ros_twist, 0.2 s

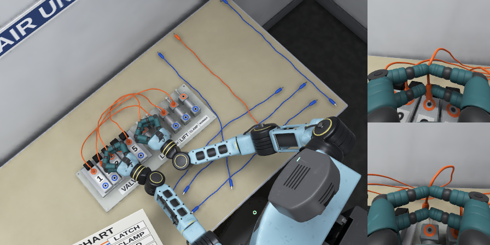R 664 -35 114, 99 -13 1, -13 -99 -1, 0, tips 19 -5 109, 19 7 110, -19 6 106, -19 -6 106. L 702 117 106, 100 1 -3, 1 -100 -4, 0, tips 19 6 108, 19 -6 108, -19 -11 109, -19 11 107. Base. Camera 154 288 1703, 22 -24 -94, -82 -57 -4

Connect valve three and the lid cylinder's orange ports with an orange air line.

right_twist: {linear: {x: 0.000, y: 0.000, z: 0.000}, angular: {x: 0.00, y: 0.00, z: 0.00}}
right_gripper: {position: 0.000}
right_thumb: {thumb_x: 0.000, thumb_y: 0.000, thumb_z: 0.000}
right_index: {index_x: 0.000, index_y: 0.000, index_z: 0.000}
right_middle: {middle_x: 0.000, middle_y: 0.000, middle_z: 0.000}
right_ring: {ring_x: 0.000, ring_y: 0.000, ring_z: 0.000}
left_twist: {linear: {x: 0.000, y: 0.001, z: -0.027}, angular: {x: 0.00, y: 0.00, z: 0.00}}
left_gripper: {position: 0.000}
left_thumb: {thumb_x: 0.000, thumb_y: 0.000, thumb_z: 0.000}
left_index: {index_x: 0.000, index_y: 0.000, index_z: 0.000}
left_middle: {middle_x: 0.000, middle_y: 0.000, middle_z: 0.000}
left_ring: {ring_x: 0.000, ring_y: 0.000, ring_z: 0.000}
cmd_vel: {linear: {x: 0.000, y: 0.000}, angular: {z: 0.00}}
